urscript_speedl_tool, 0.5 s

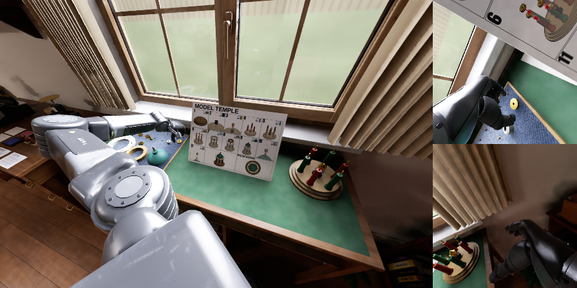R 605 383 116, -47 60 65, 83 4 56, 96, tips 15 -12 123, 21 106 124, 4 106 125, -13 107 122, -28 104 102. L -248 534 639, -25 95 18, -57 0 -82, 30, tips 15 -15 125, 15 -78 125, 6 -43 75, -10 -40 66, -21 -39 60. Base. Head 54 41. Camera 582, -3 68 73, 100 5 0

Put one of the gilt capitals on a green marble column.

speedl(in_tool([0.000, 0.000, 0.001, 0.00, 0.00, 0.00]), a=5) # right
rq_move(0) # right
set_thumb([0.000, 0.000, 0.000]) # right
set_index([0.000, 0.000, 0.000]) # right
set_middle([0.000, 0.000, 0.000]) # right
set_ring([0.000, 0.000, 0.000]) # right
set_little([0.000, 0.000, 0.000]) # right
speedl(in_tool([0.014, -0.001, 0.040, 0.00, 0.00, 0.00]), a=5) # left
rq_move(211) # left
set_thumb([-0.002, -0.011, 0.000]) # left
set_index([-0.002, 0.011, 0.000]) # left
set_middle([0.000, 0.000, 0.000]) # left
set_ring([0.000, 0.000, 0.000]) # left
set_little([0.000, 0.000, 0.000]) # left
set_base([0.000, 0.000, 0.000])
set_head([0.00, 0.00])
